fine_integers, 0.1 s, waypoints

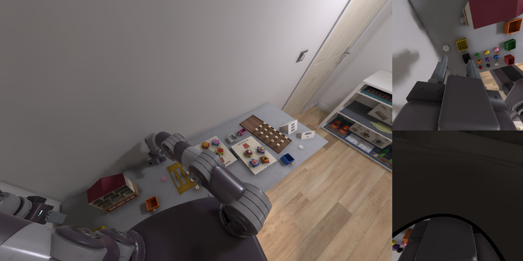R 524 74 14, -1 -1 -100, 57 -82 0, 30. L 239 433 291, 0 0 -100, -28 -96 0, 48. Base. Head -17 50. Camera 16 -20 866, 62 -19 -76, -30 -96 0
52401,7365,1419,29985,9295,-214,2965,23941,43312,29139,-31080,4405,-71,4802,0,0,0,-3001,8694

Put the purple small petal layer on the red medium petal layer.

52356,7369,1443,30025,9247,-157,2257,23940,43317,29137,-31092,4281,-34,4802,-12,40,1,-2984,8694
